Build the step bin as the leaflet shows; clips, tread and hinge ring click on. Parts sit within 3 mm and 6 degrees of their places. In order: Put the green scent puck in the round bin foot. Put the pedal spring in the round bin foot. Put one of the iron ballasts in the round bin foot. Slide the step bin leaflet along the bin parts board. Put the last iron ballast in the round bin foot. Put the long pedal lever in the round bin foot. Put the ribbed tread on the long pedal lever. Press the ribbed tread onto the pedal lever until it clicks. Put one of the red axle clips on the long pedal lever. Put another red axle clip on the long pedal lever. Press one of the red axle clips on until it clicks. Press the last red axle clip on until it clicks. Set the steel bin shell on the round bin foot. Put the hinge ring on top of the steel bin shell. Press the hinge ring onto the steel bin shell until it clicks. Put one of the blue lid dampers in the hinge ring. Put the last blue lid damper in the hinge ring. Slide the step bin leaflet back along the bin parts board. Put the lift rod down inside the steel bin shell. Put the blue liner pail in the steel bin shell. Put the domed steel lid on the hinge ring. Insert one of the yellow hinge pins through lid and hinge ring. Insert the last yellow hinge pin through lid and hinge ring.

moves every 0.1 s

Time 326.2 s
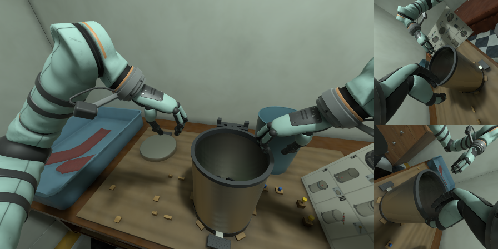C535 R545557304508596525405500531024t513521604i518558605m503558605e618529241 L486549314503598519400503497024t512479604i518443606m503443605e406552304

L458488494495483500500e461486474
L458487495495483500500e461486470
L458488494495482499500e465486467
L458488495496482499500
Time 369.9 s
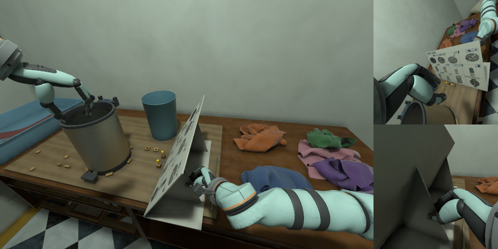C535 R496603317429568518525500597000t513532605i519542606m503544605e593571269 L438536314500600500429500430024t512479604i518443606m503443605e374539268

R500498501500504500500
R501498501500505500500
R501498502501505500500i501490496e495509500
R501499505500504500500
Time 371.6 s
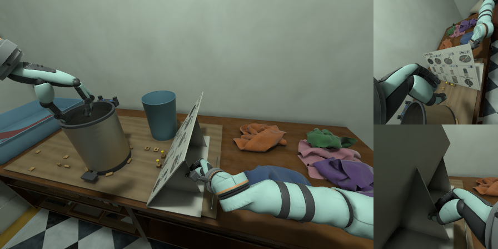C535 R496603325430567522531500595000t512532604i518542606m503544605e590574270 L438536314500600500429500430024t512479604i518443606m503443605e374539268

R500498502
hold
Ri501490496
hold
Rt503511496i501492497
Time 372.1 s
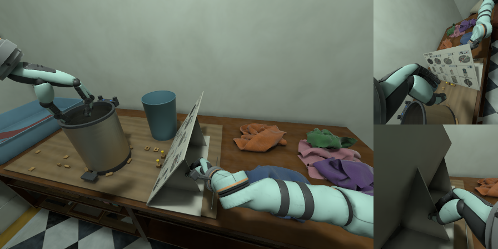C535 R496603326430568521529500596000t512533604i516543606m503544605e590574270 L438536314500600500429500430024t512479604i518443606m503443605e374539268

Rt501504499i499497499m500499500
Rt499499500i498500500m500501500
Rt500499500i499501500
Rt500498500i498502500m500502500
Rt500498500m500503500
Rt500494500i498507499m500506500
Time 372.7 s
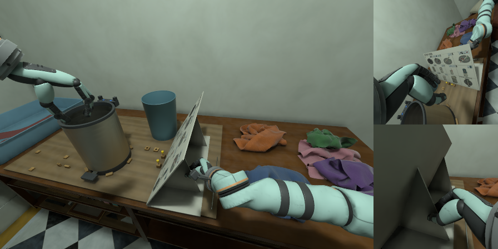C535 R495603326430568521529500596004t512530605i515545606m503547605e590574270 L438536314500600500429500430024t512479604i518443606m503443605e374539268

Rt501490500i500513499m500511500
Ri502513500m500510500
hold
Ri502504500
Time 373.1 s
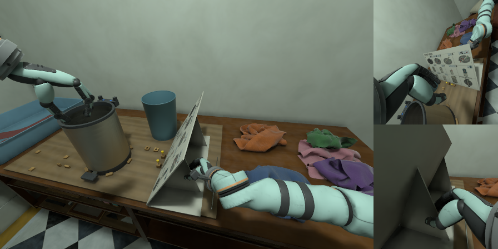C535 R496603326430568521529500596024t512521605i516558605m503557605e590574270 L438536314500600500429500430024t512479604i518443606m503443605e374539268

Ri502501500
Rm500501500
hold
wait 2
R508490496
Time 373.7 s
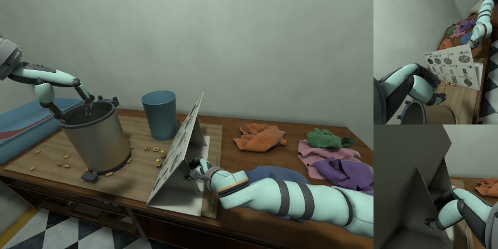C535 R496603326430568521529500596027t513520605i518559605m503559605e590574270 L438536314500600500429500430024t512479604i518443606m503443605e374539268

R514482494
R515481494
R512484495
R507490497
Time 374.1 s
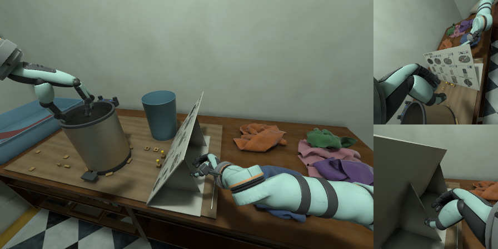C535 R501596324429567522529500596027t513520605i518559605m503559605e596569268 L438536314500600500429500430024t512479604i518443606m503443605e374539268

hold
hold
hold
hold
Rt500497501i499504501m500497498
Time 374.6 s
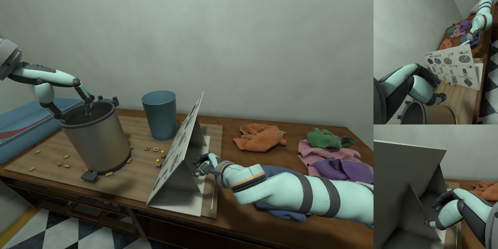C535 R502595324429568521529500596027t513520605i518559605m503559605e596568268 L438536314500600500429500430024t512479604i518443606m503443605e374539268

Rt500488502i498514502m501486488
Rt500478500i496524500m501480474
Rt500474498i496525497m501483467
Rt500480497m501490472
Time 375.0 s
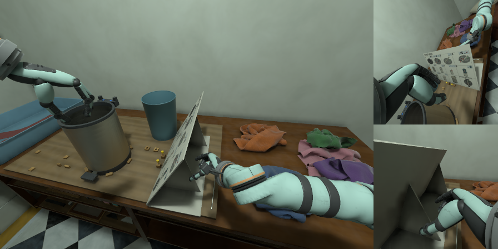C535 R502595324430568521529500596051t512497605i514584605m504538576e596569268 L438536314500600500429500430024t512479604i518443606m503443605e374539268

Rm501497484
Ri499503499m501498493
R501498499m500500496
Rm500500497
hold
